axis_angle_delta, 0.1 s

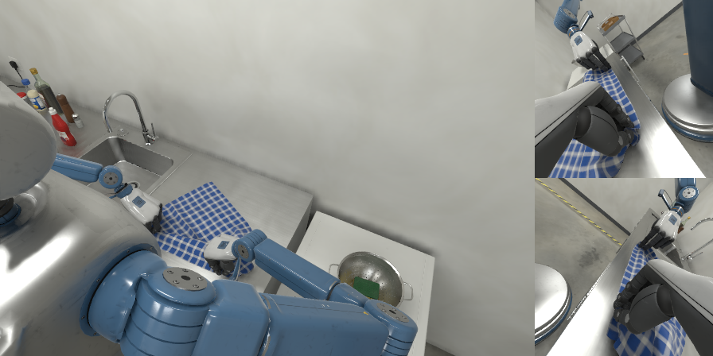R 407 -69 83, 1 1 -100, 0 100 1, 0, tips 22 49 176, 32 67 177, 10 69 176, -15 60 81, -31 59 73. L 413 282 87, -1 -1 -100, 0 100 -1, 0, tips 23 -51 175, 33 -69 178, 8 -65 174, -14 -60 81, -31 -59 73. Camera -10 -437 1149, 63 29 -72, 45 -89 3

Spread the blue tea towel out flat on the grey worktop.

right position: -0.1 0.0 -0.1; rotation: -0.37 -0.86 -0.36 0.1; gripper: 3.8; thumb: -0.1 -1.6 0.0; index: 0.3 3.1 0.1; middle: -0.1 2.7 0.2; ring: 0.0 -0.3 1.1; little: 0.1 -0.3 1.0
left position: -0.1 0.0 0.0; rotation: -0.04 -1.00 -0.08 0.2; gripper: 3.8; thumb: -0.2 1.8 0.2; index: 0.2 -2.9 0.1; middle: 0.0 -2.9 0.3; ring: 0.0 0.3 0.9; little: 0.1 0.2 0.6
